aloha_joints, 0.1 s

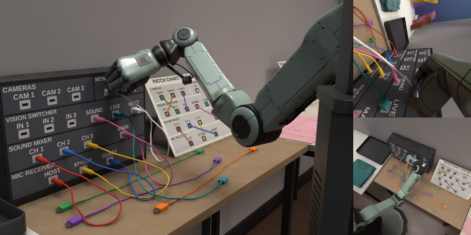R joints -44 37 93 55 -92 -100, 429 590 1029, 26 69 -67, -88 46 14, 0, tips 24 45 126, 26 62 128, 8 53 85, -13 49 75. Torso joints 580. Base. Camera -597 243 1205, 96 15 -22, 16 -99 0
[-0.761, 0.644, 1.615, 0.965, -1.601, -1.747, 0.00, 0.024, 0.045, 0.126, 0.026, 0.062, 0.128, 0.008, 0.053, 0.085, -0.013, 0.049, 0.075, 0.580, 0.000, 0.000, 0.000]

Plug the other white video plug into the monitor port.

[-0.760, 0.648, 1.613, 0.965, -1.600, -1.748, 0.00, 0.023, 0.043, 0.128, 0.025, 0.067, 0.130, 0.008, 0.053, 0.086, -0.013, 0.049, 0.077, 0.580, 0.000, 0.000, 0.000]
